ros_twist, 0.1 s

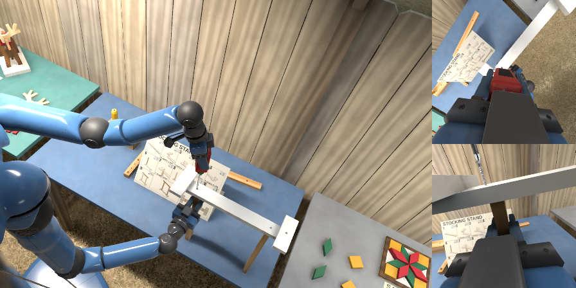R 614 -266 345, 92 39 0, 39 -92 -1, 23. L 598 -266 607, 24 -17 -95, -59 -81 -1, 46. Base. Camera 91 -745 1544, 48 42 -77, 78 -61 15

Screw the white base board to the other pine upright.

right_twist: {linear: {x: 0.000, y: 0.000, z: 0.000}, angular: {x: 0.00, y: 0.00, z: 0.00}}
right_gripper: {position: 0.000}
left_twist: {linear: {x: 0.000, y: 0.000, z: 0.000}, angular: {x: 0.00, y: 0.00, z: 0.00}}
left_gripper: {position: 0.036}
cmd_vel: {linear: {x: 0.000, y: 0.000}, angular: {z: 0.00}}
